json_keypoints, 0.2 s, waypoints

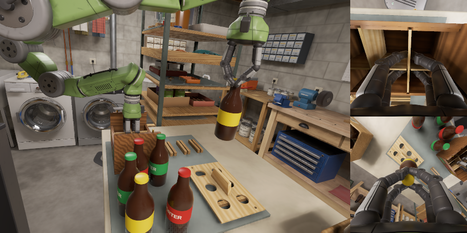R 693 -118 373, 0 0 -100, -86 52 0, 0, tips 20 -4 146, 18 7 146, -18 4 145, -18 -7 145. L 404 121 77, -1 0 -100, -24 97 0, 0, tips 19 7 146, 18 -6 146, -18 -7 146, -18 7 146. Base. Camera 463 -568 431, 16 93 -34, 99 -13 11
{"right": {"points": [692.8, -118.0, 493.4, 701.4, -123.1, 373.4, 684.3, -112.8, 373.4], "thumb": [19.7, -3.6, 146.2], "index": [18.4, 6.8, 145.8], "middle": [-18.4, 4.4, 145.0], "ring": [-18.4, -7.2, 145.1]}, "left": {"points": [405.8, 121.1, 196.8, 401.6, 130.8, 76.9, 406.5, 111.4, 76.8], "thumb": [18.6, 6.9, 145.6], "index": [18.4, -6.4, 145.9], "middle": [-18.4, -6.7, 145.6], "ring": [-18.4, 6.9, 145.6]}, "base": [0.0, 0.0, 0.000]}

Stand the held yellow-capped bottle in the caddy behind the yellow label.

{"right": {"points": [688.9, -113.2, 492.7, 697.3, -118.4, 372.7, 680.2, -107.9, 372.7], "thumb": [17.9, 12.0, 138.2], "index": [18.4, -13.9, 134.5], "middle": [-18.4, -14.4, 134.1], "ring": [-18.4, 11.7, 134.9]}, "left": {"points": [405.6, 121.4, 195.7, 401.1, 131.1, 75.7, 406.0, 111.7, 75.7], "thumb": [18.7, -11.1, 135.6], "index": [18.4, 21.6, 128.9], "middle": [-18.4, 16.3, 132.6], "ring": [-18.4, -16.1, 133.6]}, "base": [0.1, 0.0, 0.000]}
